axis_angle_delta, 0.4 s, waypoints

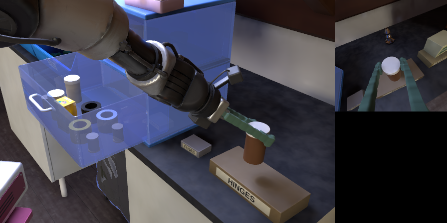R 232 -621 1083, 38 -70 -60, -88 -47 -1, 50. Camera -428 -503 1506, 86 10 -50, 12 -99 0

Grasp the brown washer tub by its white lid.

position: 0.0 -1.5 -4.1; rotation: -0.80 -0.45 -0.39 0.2; gripper: 4.0
